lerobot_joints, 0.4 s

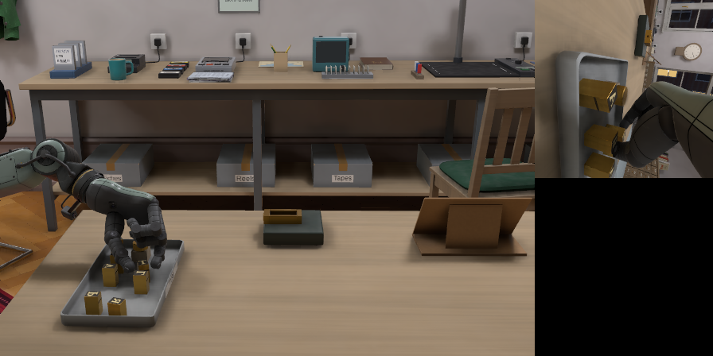R joints -3 -9 115 -34 -53 -30, 572 -104 39, 29 -77 -57, 94 35 0, 13, tips 19 33 149, 21 78 150, 8 53 90, -13 48 80. Torso joints 613. Base. Camera 825 -1101 550, -3 94 -33, 100 3 -1
{"j1.pos": -3.4, "j2.pos": -8.6, "j3.pos": 115.1, "j4.pos": -34.3, "j5.pos": -52.5, "j6.pos": -29.9, "grip.pos": 11, "thumb_x.pos": 19.2, "thumb_y.pos": 33.3, "thumb_z.pos": 148.5, "index_x.pos": 20.7, "index_y.pos": 78.4, "index_z.pos": 150.1, "middle_x.pos": 8.0, "middle_y.pos": 52.5, "middle_z.pos": 89.7, "ring_x.pos": -13.4, "ring_y.pos": 48.3, "ring_z.pos": 79.8, "t1.pos": 612.8, "forward.pos": 0.0, "left.pos": 0.0, "turn_left.pos": 0.0}

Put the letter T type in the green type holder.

{"j1.pos": -3.4, "j2.pos": -8.6, "j3.pos": 115.2, "j4.pos": -34.2, "j5.pos": -52.5, "j6.pos": -30.0, "grip.pos": 5, "thumb_x.pos": 19.2, "thumb_y.pos": 38.7, "thumb_z.pos": 148.6, "index_x.pos": 20.7, "index_y.pos": 73.1, "index_z.pos": 150.1, "middle_x.pos": 8.0, "middle_y.pos": 52.4, "middle_z.pos": 89.7, "ring_x.pos": -13.3, "ring_y.pos": 48.4, "ring_z.pos": 80.1, "t1.pos": 612.8, "forward.pos": 0.2, "left.pos": 0.0, "turn_left.pos": 0.0}
